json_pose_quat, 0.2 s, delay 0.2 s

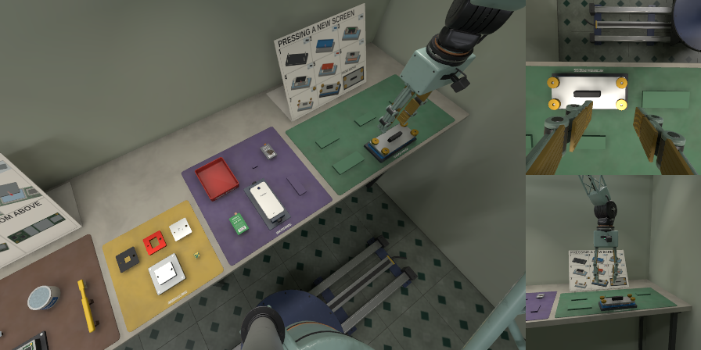R 670 396 151, 0 0 -100, -98 22 0, 70. Base. Camera 19 260 742, 28 37 -89, 79 -61 0
{"arm": {"position": [0.670, 0.396, 0.151], "rotation": [0.002, -0.624, 0.781, -0.001], "gripper": 0.070}, "base": [0.000, 0.000, 0.000]}

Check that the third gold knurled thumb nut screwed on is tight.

{"arm": {"position": [0.675, 0.394, 0.165], "rotation": [0.001, -0.624, 0.781, 0.000]}}
